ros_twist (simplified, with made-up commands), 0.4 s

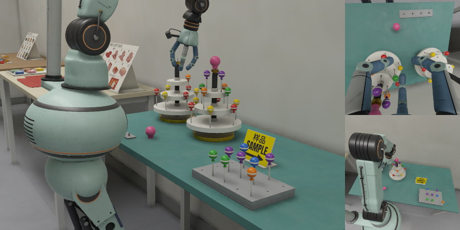R 399 62 290, -14 21 -97, 58 81 9, 45, tips 0 -31 146, 26 15 147, -27 15 147. Base. Camera -503 -1315 499, 51 82 -24, 85 -53 0

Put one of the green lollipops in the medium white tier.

twist: {linear: {x: -0.129, y: -0.230, z: -0.086}, angular: {x: -0.17, y: 0.06, z: -0.28}}
gripper: {position: 0.046}
thumb: {thumb_x: 0.000, thumb_y: 0.000, thumb_z: 0.000}
index: {index_x: 0.000, index_y: 0.000, index_z: 0.000}
middle: {middle_x: 0.000, middle_y: 0.000, middle_z: 0.000}
cmd_vel: {linear: {x: 0.000, y: 0.000}, angular: {z: 0.000}}
